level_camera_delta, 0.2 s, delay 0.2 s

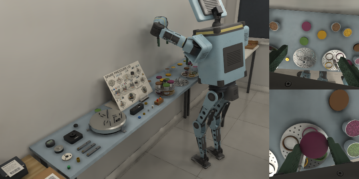R 497 781 2196, -5 100 7, 71 -1 71, 57. L 234 557 2144, 0 100 0, 75 0 66, 110. Base. Camera 895, -3 43 90, 100 7 0

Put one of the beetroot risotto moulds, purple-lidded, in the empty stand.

R493501491500501500490 L500501500500500500500 B500500500
